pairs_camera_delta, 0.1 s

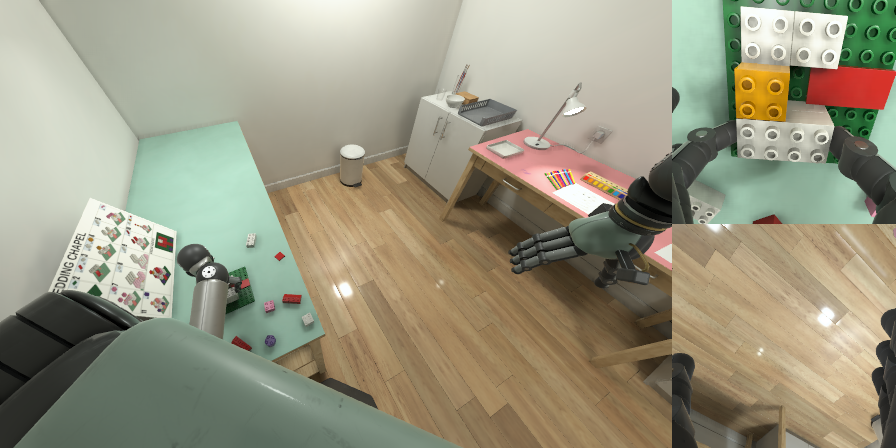R 448 92 449, 0 66 75, -94 -26 22, 126, tips 0 -75 145, 23 74 147, 0 74 147, -23 74 147. L -387 246 785, -1 66 75, 89 -35 31, 57, tips 0 38 144, 23 -78 145, 0 -37 146, -23 -77 146. Base. Head 20 49. Camera 799, 0 -66 -75

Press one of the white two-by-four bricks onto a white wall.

R: position x=+0 y=+0 z=+0 | L: position x=-1 y=-2 z=-1 grip=-13 thumb thumb_x=+0 thumb_y=+1 thumb_z=+0 index index_x=+0 index_y=-1 index_z=-1 middle middle_x=+0 middle_y=+0 middle_z=+1 ring ring_x=+0 ring_y=+0 ring_z=+0 | base forward=+0 left=+0 turn_left=+0.0
